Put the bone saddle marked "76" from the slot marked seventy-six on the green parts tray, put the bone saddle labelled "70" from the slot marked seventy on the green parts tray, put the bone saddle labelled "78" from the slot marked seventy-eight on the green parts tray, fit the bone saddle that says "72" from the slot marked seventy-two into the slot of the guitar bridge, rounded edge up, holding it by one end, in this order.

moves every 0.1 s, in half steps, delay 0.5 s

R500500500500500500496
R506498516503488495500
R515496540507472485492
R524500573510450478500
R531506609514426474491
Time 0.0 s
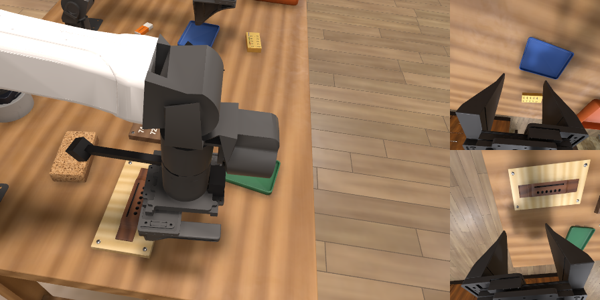C550 R482614311499600502508498600075 L493616457500600498507502600075

R535518639518410475500
R538536652518400480491
R540542657518398480500
R543540659517396477491
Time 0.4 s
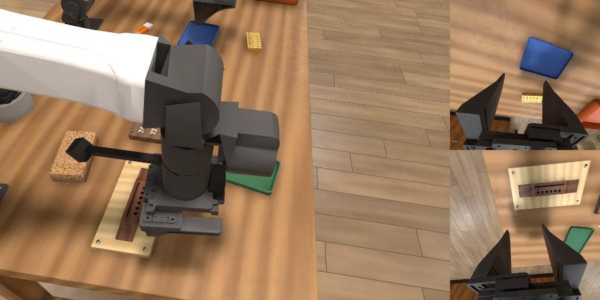C550 R483615313500600502504498600063 L493616457500600498507502600075

R543544659517396477500
R544542662518394475491
R543534663521394474500
R541530664521394474493
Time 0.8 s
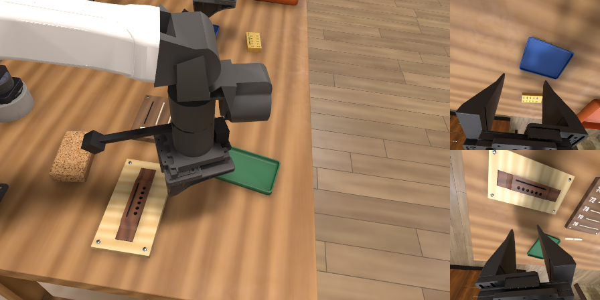C550 R486617332506599509465493593045 L493616457500600498507502600075

R536530656520402476500
R532532645516414481500
R522534620512434488500
R512534594506454496500
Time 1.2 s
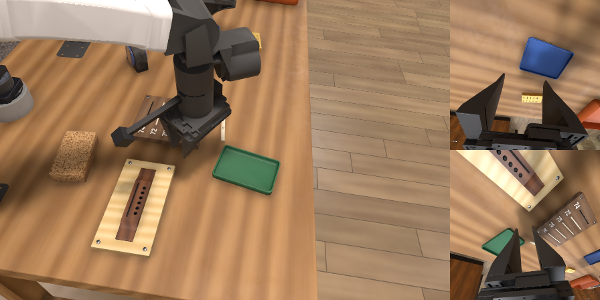C550 R489623354507598519425493566027 L493616457500600498507502600075

R502530567504474502500
R497526549500488504500
R494520532499496506500
R493516521
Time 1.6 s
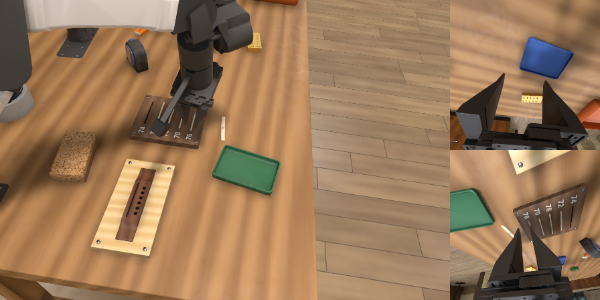C550 R492627375506596529404497528020 L493616457500600498507502600075

hold
R491512509
hold
R496502514504502500500
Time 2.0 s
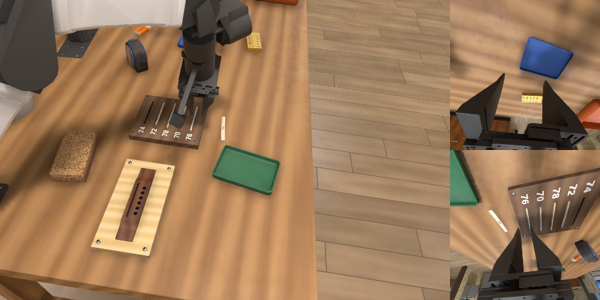C550 R494630385504595531401500515020 L493616457500600498507502600075

R502484521513506491500
R503484521514508484500
R501490518513510482500
R503486517511510481500
R508484517
R508488512507506485500
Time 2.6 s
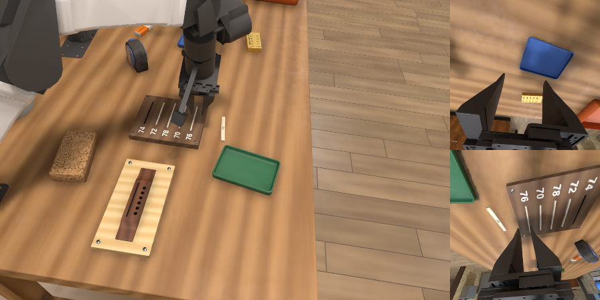C550 R494630386504595531401499514020 L493616457500600498507502600075

R506494507
R503492503502502492500
R503486503502502492500
hold
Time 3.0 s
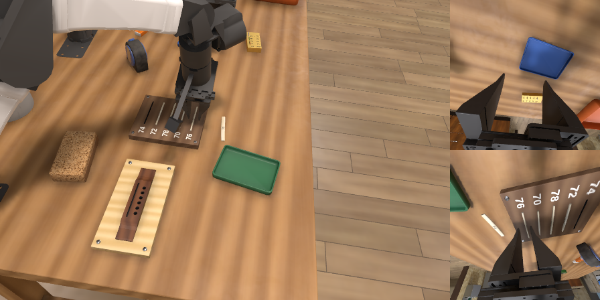C550 R492633386506594532402500518020 L493616457500600498507502600075

hold
R502480505502502492480
hold
hold
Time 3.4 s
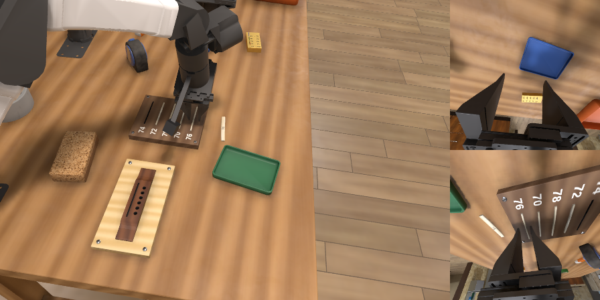C550 R493635386509594534402502519020 L493616457500600498507502600075

hold
hold
hold
R504462502502502492500
R501444498501502494500
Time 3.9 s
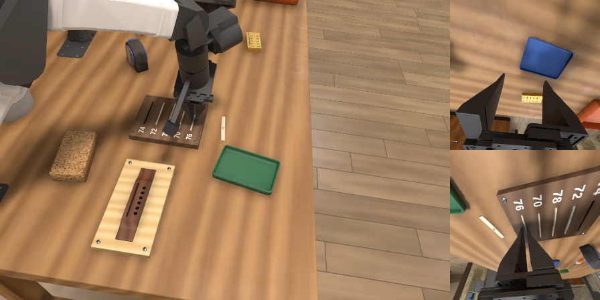C550 R492635386509594533402502519002 L493616457500600498507502600075

R498432499
R499418497502508496500
R510406489504522495500
R526402481508544497500
R548406476518570495500
R569418470524596496500
R570446453524614500500
R566474447522622506500
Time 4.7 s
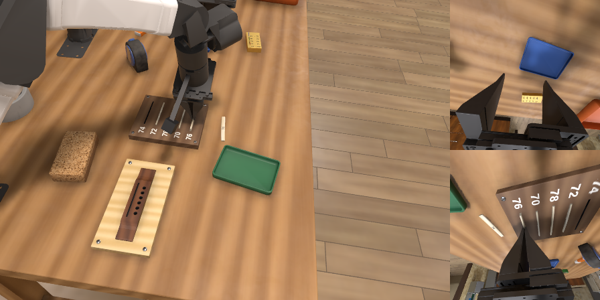C550 R492633386509594533402502520002 L493616457500600498507502600075

R562506447517624510500
R557532447515624516500
R565528451517624515500
R575514453520624509500
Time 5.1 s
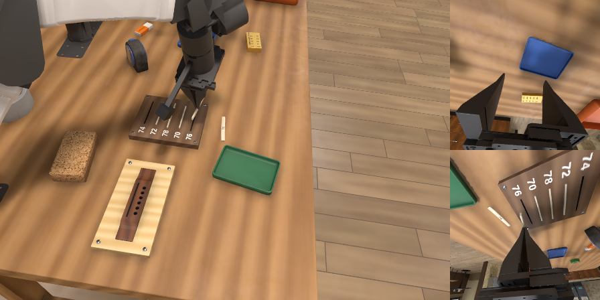C550 R496625385515593535408500540002 L493616457500600498507502600075

R572512449517624510500
R566512447515622511500
R567510445513614510500
R566516443511604510500
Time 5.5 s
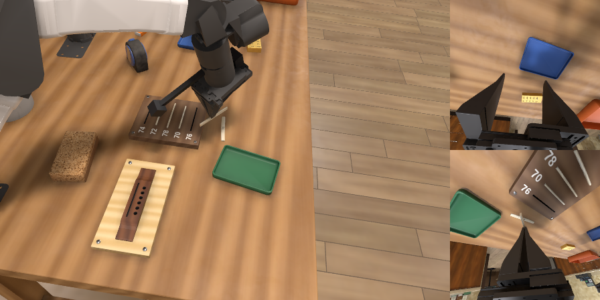C550 R504624377527591530441491580002 L493616457500600498507502600075

R559526444508582510500
R549536448505558509500
R536540461504532511500
R523538475503514508500
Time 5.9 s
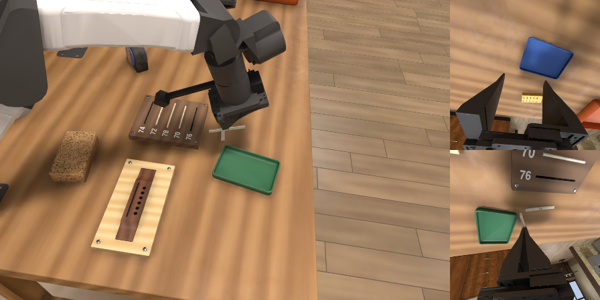C550 R512626369535591520490482598002 L493616457500600498507502600075

R515528487503504508500
R507520494
hold
hold
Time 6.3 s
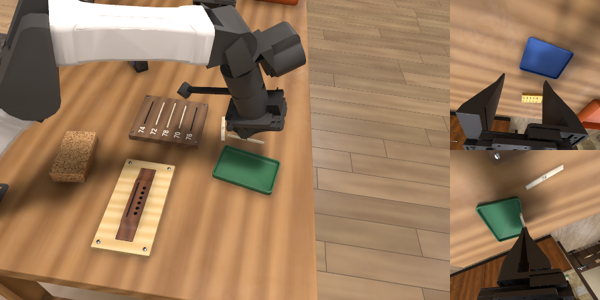C550 R521626363540591511529476592002 L493616457500600498507502600075

R509494500507502494500
R518480499509504486500
R519488498509506485500
R516496494
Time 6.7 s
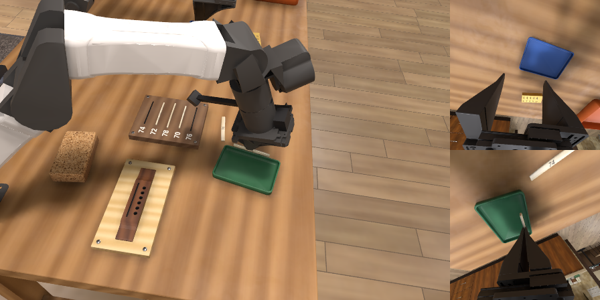C550 R524629360539592510535476590002 L493616457500600498507502600075

R516488494510506487500
R518482495510506487500
R514480498510506489500
R510478498
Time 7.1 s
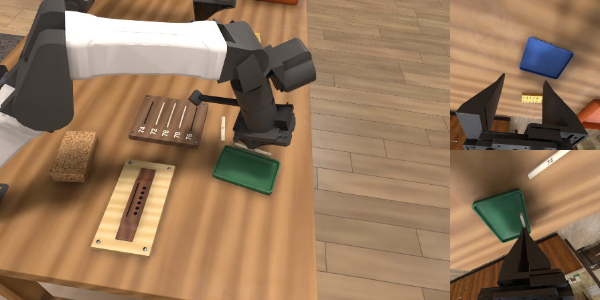C550 R524629360540591510535475590002 L493616457500600498507502600075

R506474501506504492500
hold
hold
R506482501503502495500
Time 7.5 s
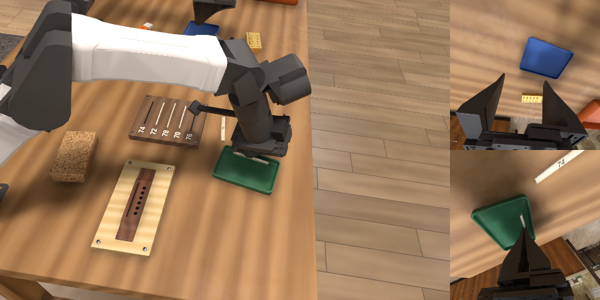C550 R524634359540591510536474590002 L493616457500600498507502600075

R504496500501500498513
R503498499500500500500
hold
hold
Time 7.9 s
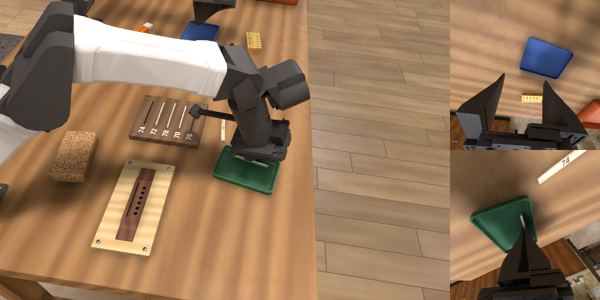C550 R524636359540591510537474589002 L493616457500600498507502600075

R503498499500500500500
R499498502497500505500
R493494506494500508500
R489476510496490509500
R482462516497474507500
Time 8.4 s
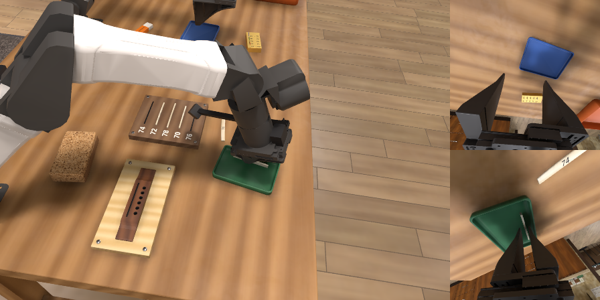C550 R524636359540591510537474589015 L493616457500600498507502600075

R454444527493442501500
R432430543488410492505
R420436562485386484500
R420434573486372478500
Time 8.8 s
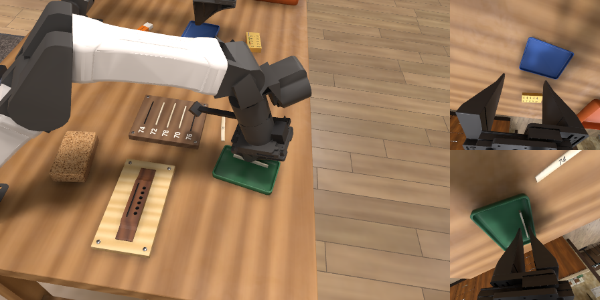C550 R524634360540591510536474590015 L493616457500600498507502600075

R415444569488366479500
R411464558485366484500
R407486548481366489500
R404494546481366489500
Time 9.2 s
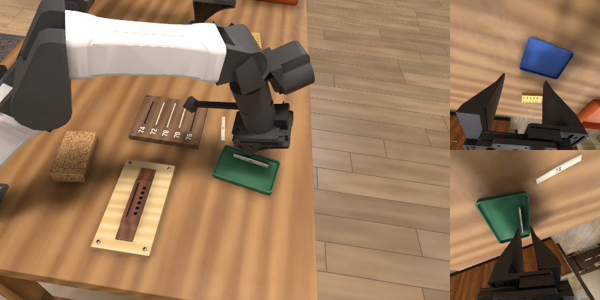C550 R521629362538591514518478596020 L493616457500600498507502600075

R403492548481368489500
R405484549484370486500
R409480553487378485500
R418484553490392484500
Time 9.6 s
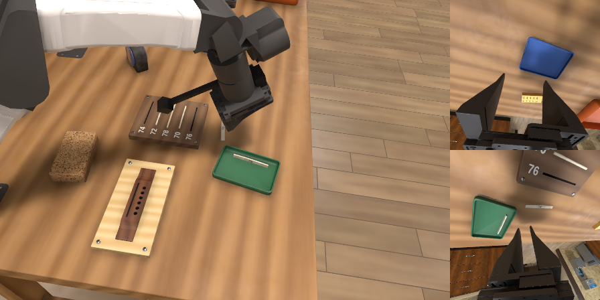C550 R510623372532590529461485591020 L493616457500600498507502600075

R436494548492420483500
R456504539495448482500
R469508525498474486500
R481506518501490487500
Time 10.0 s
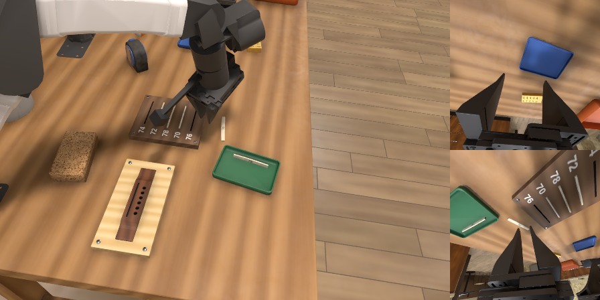C550 R498626379517593534417495556020 L493616457500600498507502600075

R493494515
hold
hold
hold
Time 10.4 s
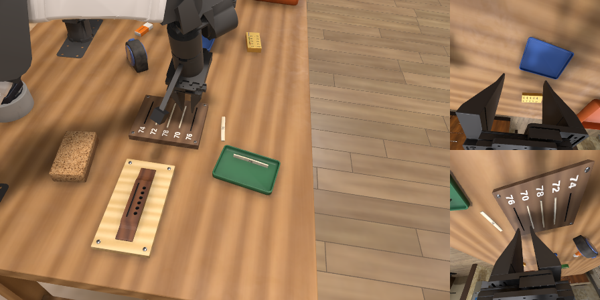C550 R488628386508594533402500522020 L493616457500600498507502600075

R499510513505500498500
R491542515504498506500
R489556515501494507500
R490558513501492507500
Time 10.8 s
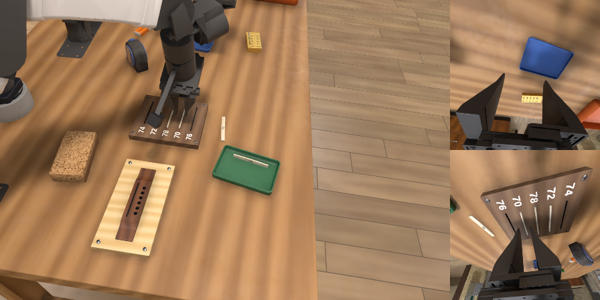C550 R486631387507594533402501519020 L493616457500600498507502600075

R489558510499492506500
R486556507498492508500
R487546505
hold
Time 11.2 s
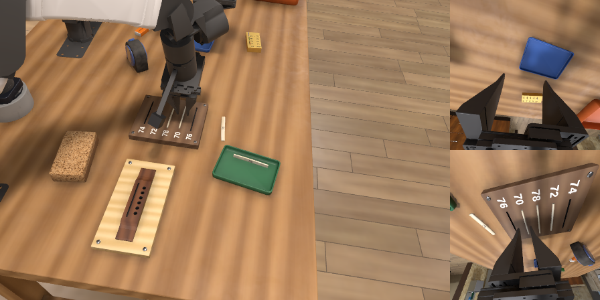C550 R486632388508594534402502519020 L493616457500600498507502600075

hold
R487540505499494506480
hold
hold
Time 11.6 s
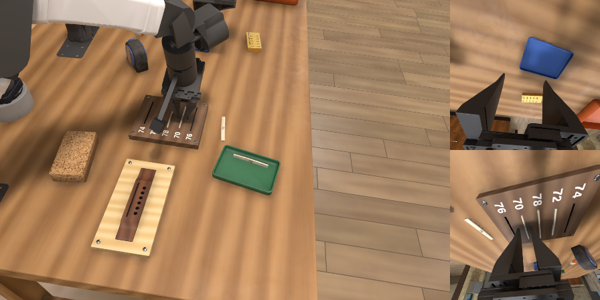C550 R486636388507594534402501518020 L493616457500600498507502600075

hold
hold
hold
R488524501497494507500
R487504500
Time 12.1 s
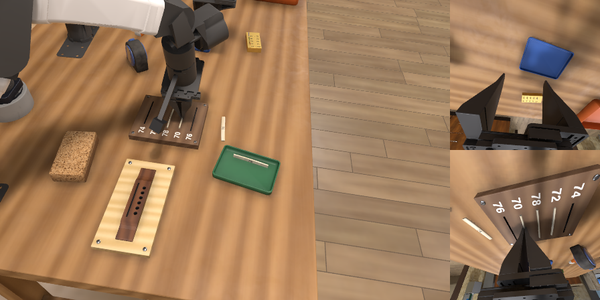C550 R486636388507594534402500518002 L493616457500600498507502600075

R490466502498496504500
R496428500503502499500
R510408489503520497500
R529404476506544496500
R555410466511576494500
R582422456517604492500
R595460443515622496500
R596496436512630503500
R592506435514630504500
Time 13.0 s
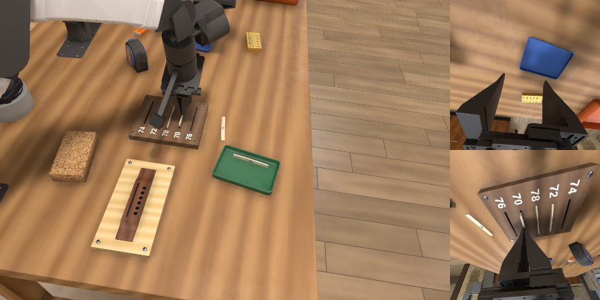C550 R486632388507594534402500518002 L493616457500600498507502600075

R587508437514630504500
R579512433510630507500
R571514427508632512500
R571512427507630510500
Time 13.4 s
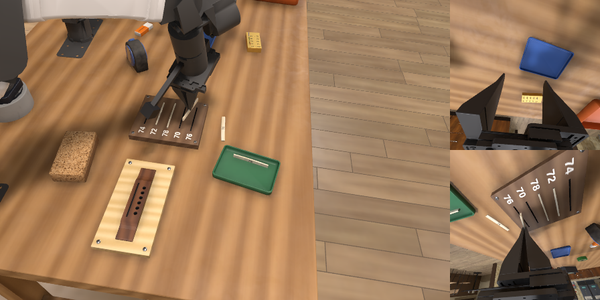C550 R493625383517593533414498551002 L493616457500600498507502600075

R570512424507628510500
R571520423507618510500
R574530426506602507500
R573542437505574503500
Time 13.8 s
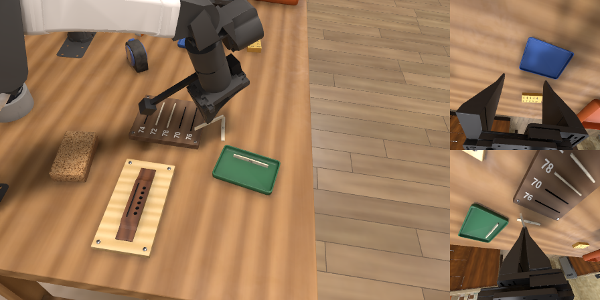C550 R503625373530592524455492589002 L493616457500600498507502600075

R565546451503546499500
R545546470504522500500
R532542488504506500500
R525528498505500498500
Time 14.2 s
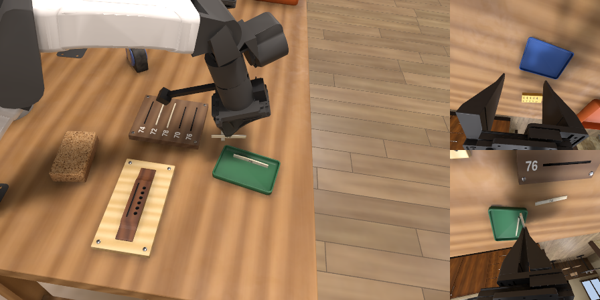C550 R513625363538592510508486599002 L493616457500600498507502600075

R521520503
hold
hold
R507532499504498502500
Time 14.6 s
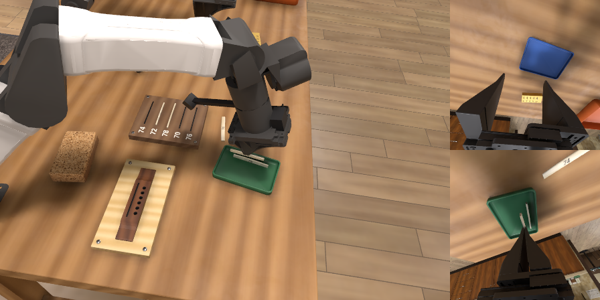C550 R522630355538592501535484592002 L493616457500600498507502600075

R501548498502498505500
R497560497
R493568492
R490566489500500509500
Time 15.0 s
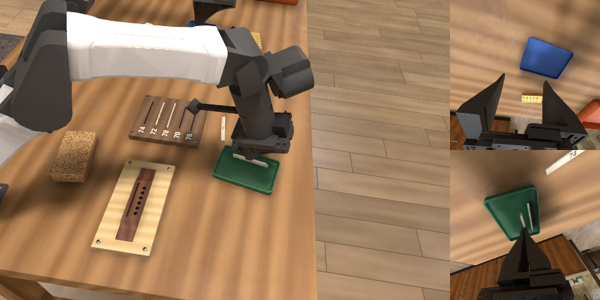C550 R523631355539592502536483592002 L493616457500600498507502600075

R494554489
R498544490502500505500
R497538492
hold
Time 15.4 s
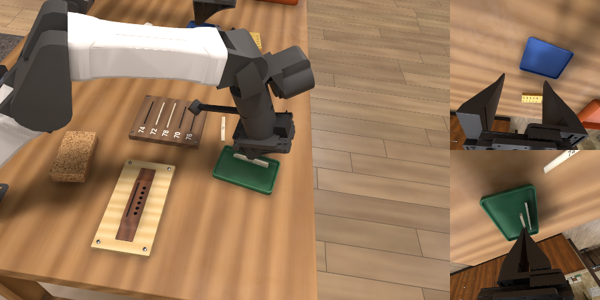C550 R524632356540592503535482592002 L493616457500600498507502600075

hold
hold
R497518497500500504500
R498504499500500500513
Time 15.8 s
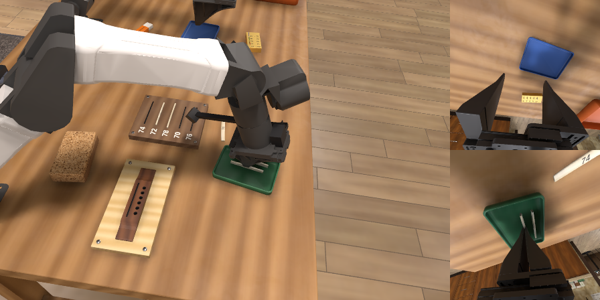C550 R523637355537593502536483592002 L493616457500600498507502600075

R499502502
hold
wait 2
R493500506499500506500
R486496511498498510500
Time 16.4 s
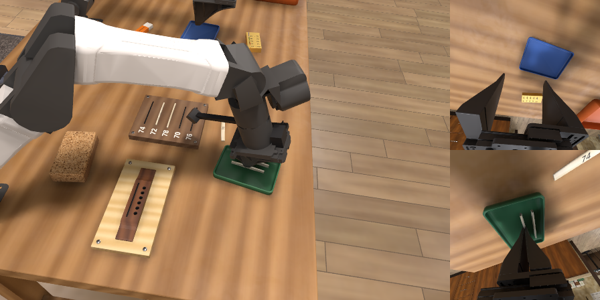C550 R523637355538593503536483592004 L493616457500600498507502600075

R486476511496492509500
R491454515496478505500
R475430535496448494500
R455416559497414483505
R428428575494386480500
R412430585495370478500
